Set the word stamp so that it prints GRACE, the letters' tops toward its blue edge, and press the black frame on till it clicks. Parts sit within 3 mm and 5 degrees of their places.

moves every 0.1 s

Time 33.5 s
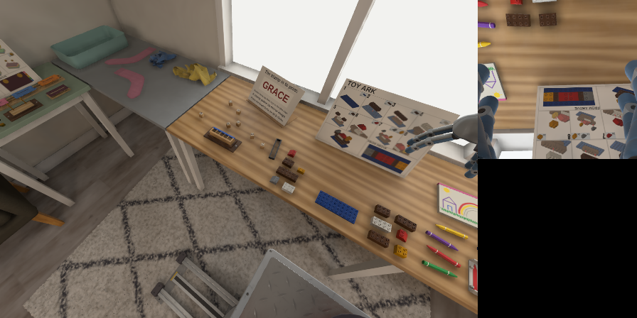C555 R646612330501600500418501557126t518426647i518574647m482574647r482426647e596490274

hold
B500502500
B500509500
B500519500
B500529500
B500538500
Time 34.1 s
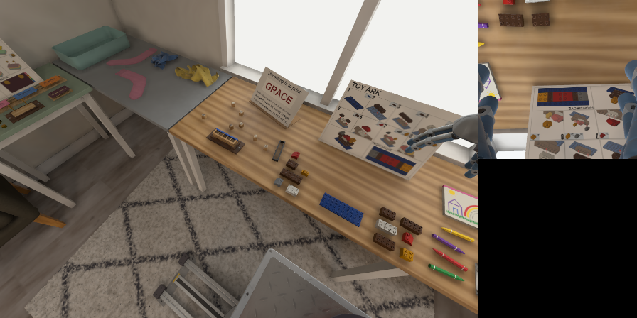C555 R646612330500600500418500557126t518426647i518574647m482574647r482426647e596491275

B500546500
B499553500
B499559501
B500565501
B500569500
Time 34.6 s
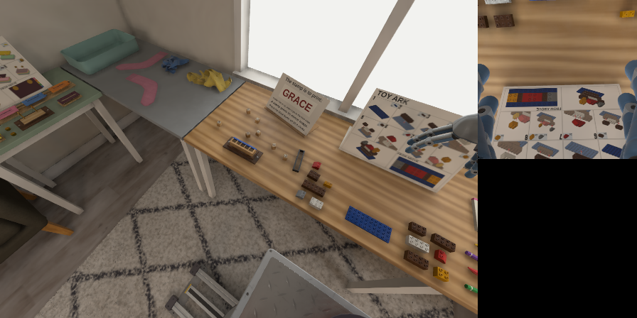C555 R646612330501600500418501557126t518426647i518574647m482574647r482426647e596491274

B500572500
B500573500
B500574501
B500573500
B500570500
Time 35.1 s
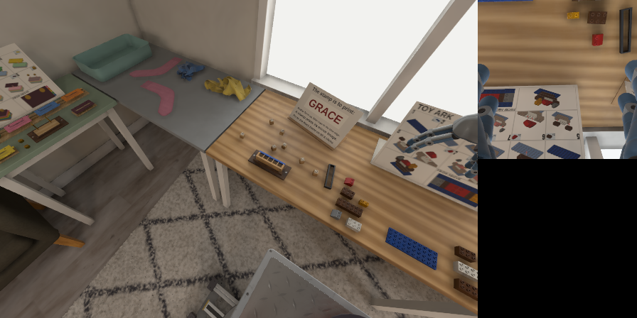C555 R646612329501600500418501557126t518426647i518574647m482574647r482426647e596490274

B499567500
B499562501
B500556501
B501549500
B500542500
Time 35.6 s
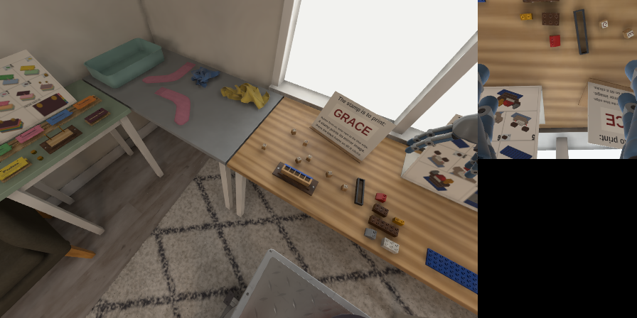C555 R646612330501600500418501557126t518426647i518574647m482574647r482426647e597490274

B500533500
B500524500
B500514500
hold
hold
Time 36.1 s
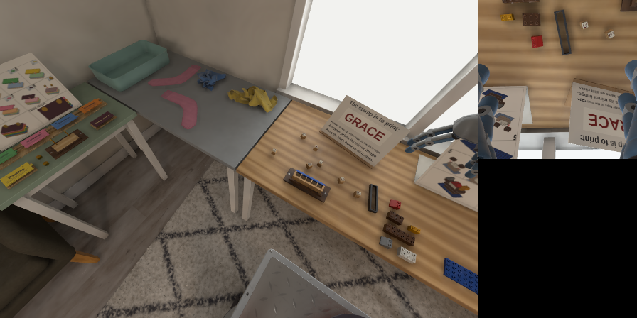C555 R646612329501600500418501557126t518426647i518574647m482574647r482426647e596490274

hold
hold
hold
R492503501500497500500t500502500i500498500m500498500r500502500
R484506501500493500500t500506500i500494500m500494500r500506500
R473509502500489500500t500509500i500491500m500491500r500509500
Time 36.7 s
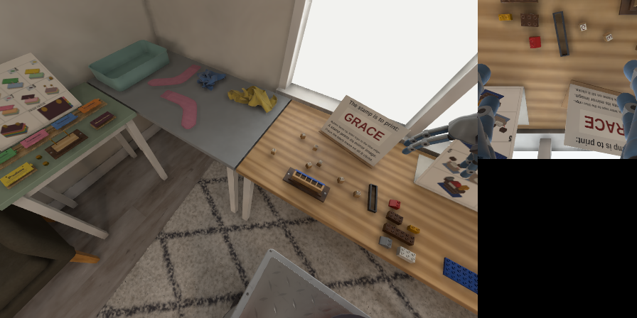C555 R643613330501600500415501553126t518429647i518571647m482571647r482429647e595490275

R466511503500487500500t500510500i500490500m500490500r500510500
R457515504500483500500t500510500i500490500m500490500r500510500
R452517504500480500500t500507500i500491500m500491500r500509500
R448517504500479500500t500506500i500496500m500496500r500504500
R448517505500479501500i500496500m500496500r500504500
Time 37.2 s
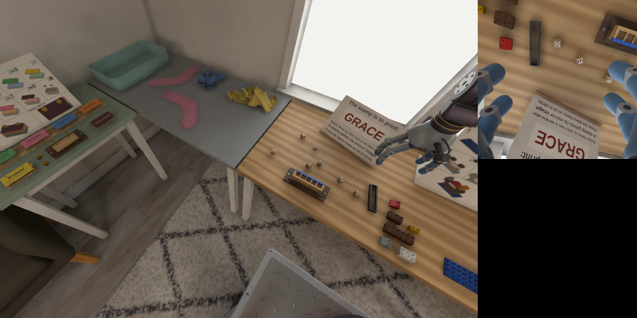C555 R621621332501600500403501525099t518442647i518557647m482557647r482443647e586488279

R448518505500479501500t500504501i500485501m500485501r500515501
R449518504500480501500t500496500i500500499m500500499r500500499
R454516503500482500500t500499499i500501499m500501499r500499499
R461514503500484500500t500500499i500506499m500506499r500494499
R469511503500487501500
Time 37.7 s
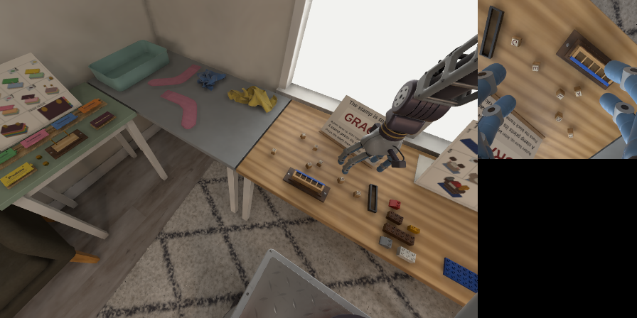C555 R597629334501600500400501491095t518443647i518554647m482554647r482446647e575489285

R476507502500490501500
R487504502
hold
hold
hold
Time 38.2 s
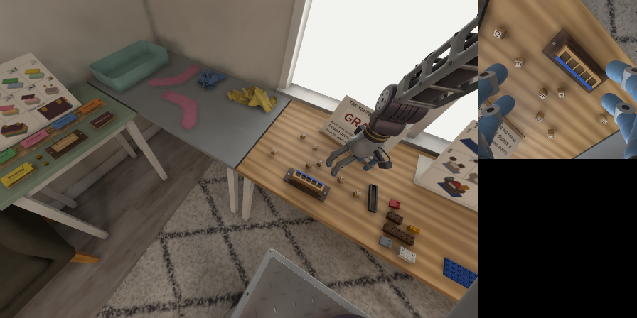C555 R590631335500600500402500483095t518444647i518555647m482555647r482445647e573489287

hold
hold
R501502501
R502508502e503507505
R503517503e506513509
R502526503e507518512
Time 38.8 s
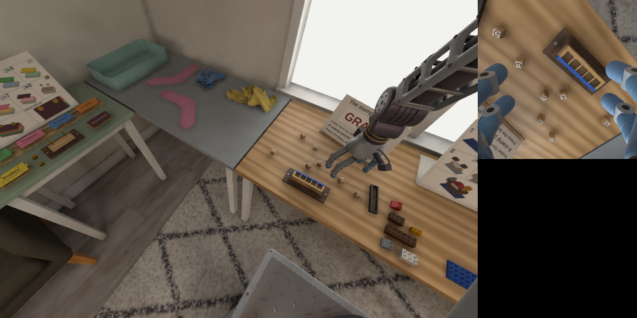C555 R590632334500600500401500483095t518444647i518555647m482555647r482445647e572489287

R500527500e506519512
R499524499e505517510
R499520498e504514507
R498518497e503513505
R498515497e502512502
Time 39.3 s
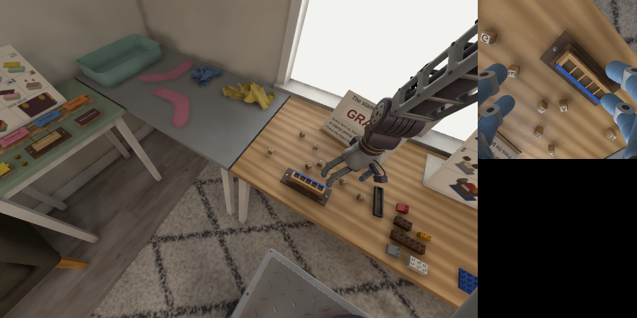C555 R584633325500600500401500483095t518444647i518555647m482555647r482445647e570485284

R498507498
R499501498
hold
hold
hold
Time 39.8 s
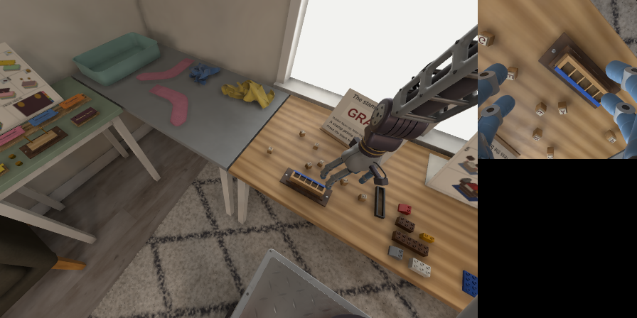C555 R583631324500600500401500483095t518444647i518555647m482555647r482445647e569485282

R499503506500499500500t500506500i500498500m500498500r500502500
R497506512500498500500t500509500i500494500m500494500r500506500
R495509519500498500500t500512500i500491500m500491500r500509500
R494512523500498500500t500509500i500489500m500489500r500511500
R492515530500497500500i500489500m500489500r500511500
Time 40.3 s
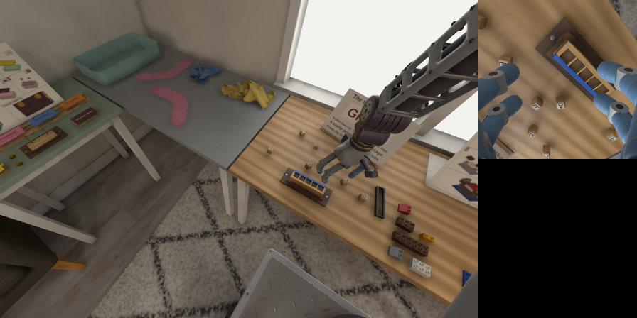C555 R581635331500600500402500480075t518456647i518547647m482547647r482453647e568489288

R491517534500496500500t500503500i500488500m500488500r500512500
R490518536501496500500t500503500i500488500m500488500r500512500
R490519537501496500500t500505500i500490500m500490500r500510500
R490519536501496500500t500508500i500495500m500495500r500505500
R491520535500496500500t500506500i500496500m500496500r500504500
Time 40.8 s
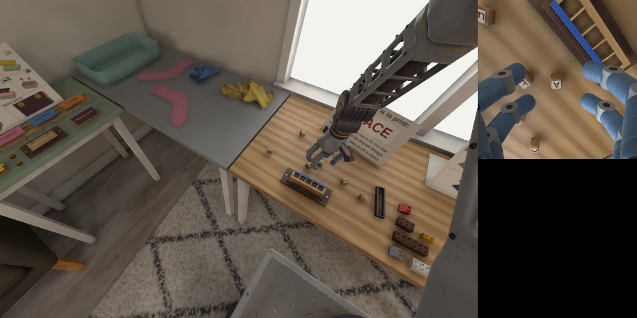C555 R576645350500600500404500473052t518464647i518532647m482532647r482468647e565501300

R492521533500496500500t500510499i500485497m500485497r500515497
R492523530500497500500t500501500i500499500m500499500r500501500
R494523523501498500500t500502500i500501500m500501500r500499500
R496521516501498500500t500500501
R498517508t500502500
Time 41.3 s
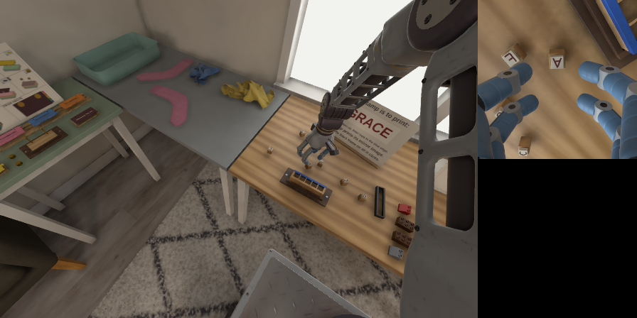C555 R573656363500600500405500468044t518469647i518529646m482529646r482471646e564514310

R499514503
hold
R500503500
hold
hold
R500508500t500501500i500499500m500499500r500501500
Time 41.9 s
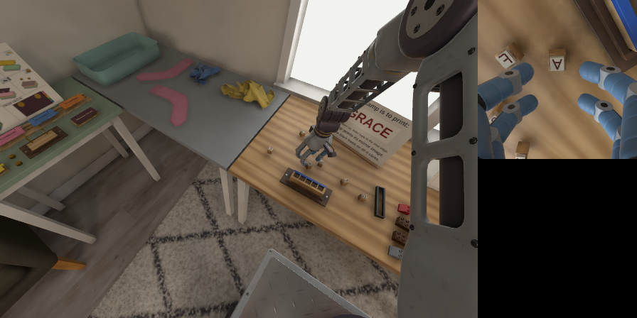C555 R573659363500600500405500468043t518470646i518529646m482529646r482471646e564517312

R500515500500499500500t500505500i500495500m500495500r500505500
R500516499t500508500i500492500m500492500r500508500
R500510499t500511500i500490500m500490500r500510500
R501505500t500511500i500489500m500489500r500511500
Rt500510500i500489500m500489500r500511500
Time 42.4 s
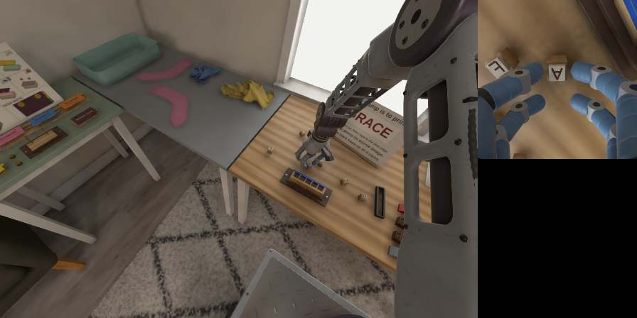C555 R573664363500600500406500467026t518480646i518521646m482521646r482479646e564521314

Rt500504498i500494498m500494498r500506498
Rt500509496i500486494m500487495r500513495
Rt500515492i500478489m500481490r500519490
Rt500516493i500478490m500482491r500518491
Rt500517493i500477490m500487494r500513494
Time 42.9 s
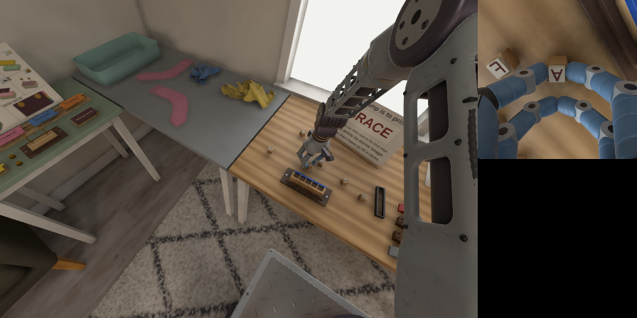C555 R573665363500600500406500467014t518485645i518515645m482506642r482494642e564521314

R499499500
R499492500
R500483499500502500500
R500476493500509500500
R498474485500517500500
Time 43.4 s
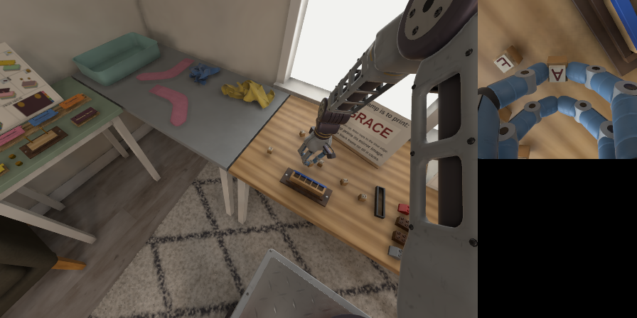C555 R573659362500600500404500472014t518485646i518516646m482506642r482494642e564516312

R497477476500527500500
R496483469500536500500
R496491466499540500500
R496496468499538500500
R497500473499533500500
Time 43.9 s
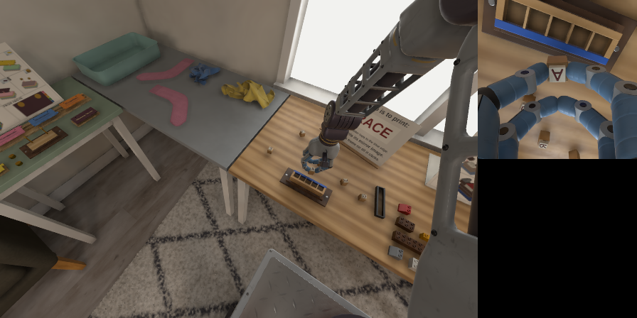C555 R571651347500600500405500530014t518486646i518516646m482506642r482494642e563505304

R497501477500526500500
R498504485500518500500
R499505491499510500500
R500504496499504500500
hold
